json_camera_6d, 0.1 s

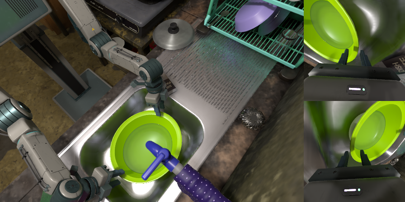R -126 291 664, 55 11 83, 38 -92 -12, 36. L 37 39 769, 19 72 67, 38 -68 63, 36. Camera 1593, -8 -43 -90
{"right": {"position": [-0.126, 0.291, 0.664], "rotation": [-0.748, -0.379, 0.545, 0.376, -0.918, -0.124], "gripper": 0.036}, "left": {"position": [0.037, 0.039, 0.769], "rotation": [-0.905, -0.132, 0.404, 0.379, -0.681, 0.627], "gripper": 0.036}}

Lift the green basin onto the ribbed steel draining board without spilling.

{"right": {"position": [-0.111, 0.300, 0.693], "rotation": [-0.744, -0.378, 0.551, 0.380, -0.918, -0.117], "gripper": 0.036}, "left": {"position": [0.043, 0.061, 0.796], "rotation": [-0.906, -0.132, 0.403, 0.378, -0.682, 0.626], "gripper": 0.036}}
